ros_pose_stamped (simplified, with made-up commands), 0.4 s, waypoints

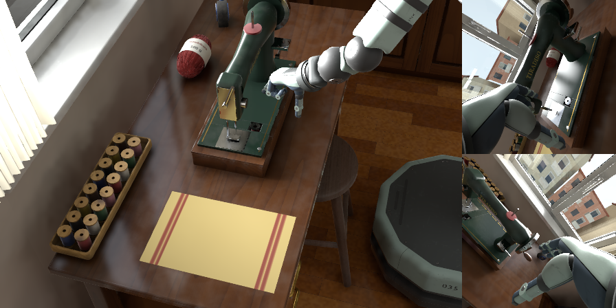R 465 58 357, 0 0 -100, 100 0 0, 81, tips 13 -10 103, 18 89 104, 3 90 105, -11 90 102. L 506 366 190, 21 6 -98, -89 41 -17, 58, tips 12 9 104, 12 -87 104, 5 -36 62, -8 -34 56. Camera 268 1339 1109, 24 -63 -73, -95 -30 -6
right_pose: {position: {x: 0.4646, y: 0.0582, z: 0.3565}, orientation: {x: 0.707, y: 0.707, z: -0.001, w: 0.000}}
right_gripper: {position: 0.0806}
right_thumb: {thumb_x: 0.0125, thumb_y: -0.0103, thumb_z: 0.1033}
right_index: {index_x: 0.0178, index_y: 0.0890, index_z: 0.1043}
right_middle: {middle_x: 0.0033, middle_y: 0.0896, middle_z: 0.1053}
right_ring: {ring_x: -0.0106, ring_y: 0.0899, ring_z: 0.1022}
left_pose: {position: {x: 0.5059, y: 0.3659, z: 0.1904}, orientation: {x: -0.540, y: 0.834, z: -0.034, w: 0.103}}
left_gripper: {position: 0.0579}
left_thumb: {thumb_x: 0.0124, thumb_y: 0.0089, thumb_z: 0.1036}
left_index: {index_x: 0.0122, index_y: -0.0871, index_z: 0.1043}
left_middle: {middle_x: 0.0055, middle_y: -0.0362, middle_z: 0.0621}
left_ring: {ring_x: -0.0084, ring_y: -0.0338, ring_z: 0.0555}

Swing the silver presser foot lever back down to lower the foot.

right_pose: {position: {x: 0.4649, y: 0.0584, z: 0.3565}, orientation: {x: 0.707, y: 0.707, z: -0.001, w: 0.000}}
left_pose: {position: {x: 0.5127, y: 0.4111, z: 0.2430}, orientation: {x: -0.583, y: 0.786, z: -0.154, w: 0.135}}
left_gripper: {position: 0.0603}
left_thumb: {thumb_x: 0.0125, thumb_y: 0.0108, thumb_z: 0.1033}
left_index: {index_x: 0.0122, index_y: -0.0890, index_z: 0.1035}
left_ring: {ring_x: -0.0085, ring_y: -0.0339, ring_z: 0.0551}
